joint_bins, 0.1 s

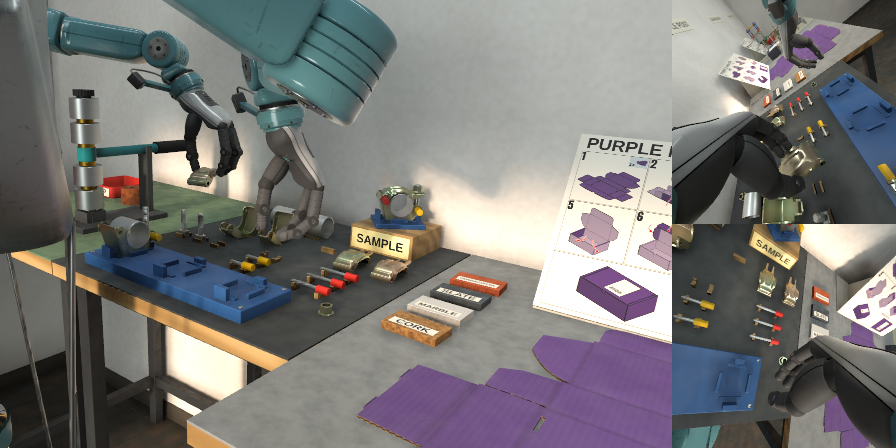R joints 61 26 -77 101 50 -101 87, 399 -111 126, -47 2 -88, 82 -35 -45, 17, tips 15 31 124, 21 63 125, 4 63 125. L joints 63 53 -76 103 79 -49 -15, 461 182 162, -2 2 -100, -50 87 2, 40, tips 15 -18 124, 24 -73 126, 6 -73 126. Torso joints 399. Base. Camera -50 -737 335, 65 72 -25, 75 -66 6

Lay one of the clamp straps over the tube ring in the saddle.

128 128 128 128 128 128 128 47 128 128 128 128 128 128 128 128 128 128 128 128 128 128 128 128 68 128 128 128 128 128 128 128 128 128 128 124 134 139
